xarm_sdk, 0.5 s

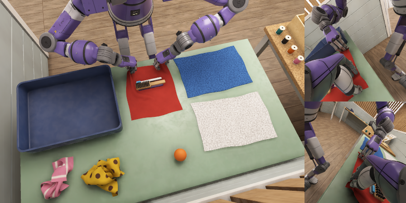R 287 -94 35, 0 3 -100, 1 100 3, 0, tips 16 38 125, 22 50 126, 6 47 126, -13 47 122. L 291 92 15, 0 0 -100, 0 100 0, 34, tips 15 -22 125, 21 -71 126, 4 -70 125, -13 -71 121. Base. Camera 899 -129 1040, -36 10 -93, 25 97 1
right.set_servo_cartesian([286.8, -93.7, 34.5, 178.5, -0.1, 179.7])
right.set_gripper_position(0)
right.move_thumb(15.7, 38.0, 125.5)
right.move_index(22.2, 49.9, 125.6)
right.move_middle(6.0, 47.2, 125.7)
right.move_ring(-12.7, 46.8, 121.8)
left.set_servo_cartesian([290.9, 91.6, 15.1, -179.8, -0.1, 180.0])
left.set_gripper_position(303)
left.move_thumb(14.7, -21.7, 124.6)
left.move_index(20.9, -71.4, 125.8)
left.move_middle(4.0, -70.4, 125.3)
left.move_ring(-13.0, -70.8, 121.5)
base.move(0.0, 0.0, 0.0)

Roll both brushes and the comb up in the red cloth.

right.set_servo_cartesian([287.0, -93.6, 34.5, 178.5, -0.1, 179.7])
right.move_thumb(19.6, 76.7, 105.1)
right.move_index(18.1, 28.2, 114.5)
right.move_middle(4.7, 36.2, 119.2)
right.move_ring(-12.7, 47.5, 121.6)
left.set_servo_cartesian([290.9, 87.0, 12.3, -180.1, -0.1, 180.0])
left.set_gripper_position(131)
left.move_thumb(14.8, -31.0, 124.7)
left.move_index(20.9, -58.7, 125.1)
left.move_middle(4.0, -60.5, 125.3)
left.move_ring(-13.0, -61.0, 121.5)
base.move(0.0, 0.2, 0.0)
